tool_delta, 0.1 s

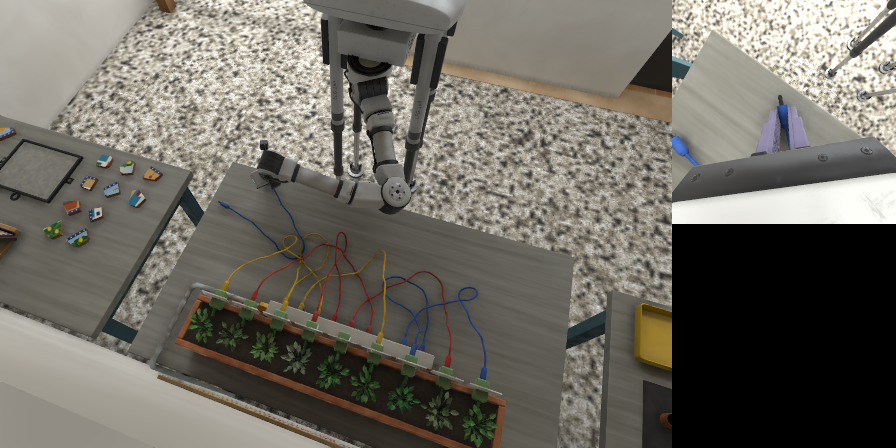R -256 1153 764, -20 91 36, 88 1 48, 13. Base. Camera 1169, -3 89 46, 100 3 0

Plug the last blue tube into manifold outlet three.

R511499473501499499487 B500500500
